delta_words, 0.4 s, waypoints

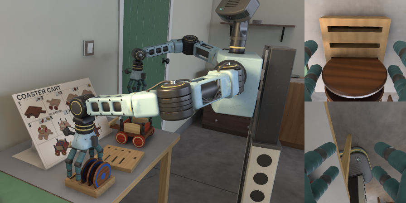R -71 374 1418, -1 100 1, 56 0 83, 47, tips 19 -32 131, 19 32 131, -19 31 131, -19 -31 131. L -202 472 766, 0 100 0, 45 0 90, 95, tips 19 56 131, 19 -55 131, -19 -56 131, -19 55 131. Base. Camera 533, 2 28 96, 100 -5 0

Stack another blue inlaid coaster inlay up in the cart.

R right 0 close 1i500500500m500500500r500500500 L right 0 close 36t500483500i500527500m500527500r500473500 B500500500
